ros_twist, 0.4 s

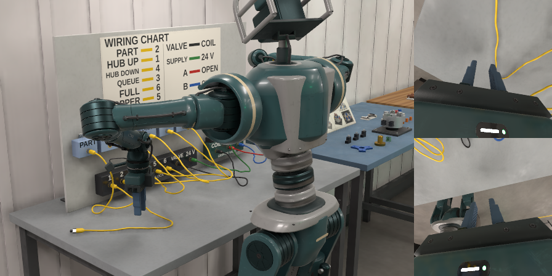R 299 -306 277, -26 0 -97, 1 -100 0, 28. L 342 270 86, 0 0 -100, 50 -87 0, 29. Base. Camera -870 1281 723, 66 -71 -26, -73 -68 -1

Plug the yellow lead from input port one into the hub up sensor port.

right_twist: {linear: {x: 0.000, y: 0.000, z: 0.000}, angular: {x: 0.00, y: 0.00, z: 0.00}}
right_gripper: {position: 0.028}
left_twist: {linear: {x: 0.024, y: 0.150, z: 0.061}, angular: {x: 0.02, y: -0.03, z: 0.10}}
left_gripper: {position: 0.029}
cmd_vel: {linear: {x: 0.000, y: 0.000}, angular: {z: 0.000}}
